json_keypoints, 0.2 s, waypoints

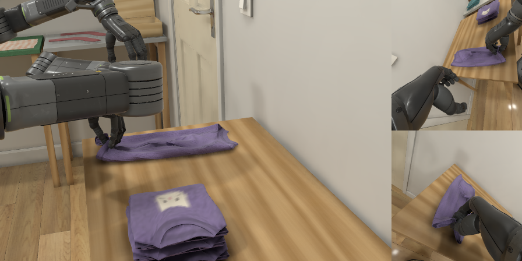R 379 109 37, 7 -1 -100, 98 -16 7, 0, tips 15 37 125, 20 53 126, 4 52 125, -13 47 122, -28 49 109. L 486 315 163, 0 0 -100, -50 86 0, 60, tips 15 -9 124, 21 -84 126, 4 -84 125, -12 -84 122, -27 -87 109. Base. Camera 147 -993 489, 36 86 -37, 91 -40 -5
{"right": {"points": [369.9, 111.1, 156.2, 368.6, 111.1, 35.8, 388.7, 107.8, 37.3], "thumb": [15.4, 37.0, 125.2], "index": [20.3, 52.8, 126.2], "middle": [3.7, 52.1, 125.4], "ring": [-12.7, 47.4, 121.8], "little": [-27.6, 49.1, 109.4]}, "left": {"points": [486.4, 315.3, 283.3, 466.0, 349.2, 163.2, 506.2, 280.2, 163.4], "thumb": [15.2, -9.1, 124.3], "index": [21.0, -83.9, 125.5], "middle": [3.8, -84.0, 125.1], "ring": [-12.2, -84.4, 121.9], "little": [-27.5, -87.2, 109.2]}, "base": [0.0, 0.0, 0.000]}

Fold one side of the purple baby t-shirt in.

{"right": {"points": [376.8, 110.3, 171.6, 372.2, 110.3, 51.3, 391.9, 107.0, 52.2], "thumb": [17.0, 57.5, 117.4], "index": [19.8, 41.4, 121.6], "middle": [4.3, 46.8, 123.1], "ring": [-12.7, 47.3, 121.7], "little": [-27.5, 49.0, 109.4]}, "left": {"points": [486.7, 315.2, 282.8, 466.3, 348.9, 162.7, 506.3, 280.2, 162.9], "thumb": [15.3, -9.2, 124.3], "index": [21.0, -84.1, 125.5], "middle": [3.9, -84.1, 125.0], "ring": [-12.2, -84.6, 121.9], "little": [-28.0, -86.9, 108.8]}, "base": [-0.1, 0.0, 0.000]}
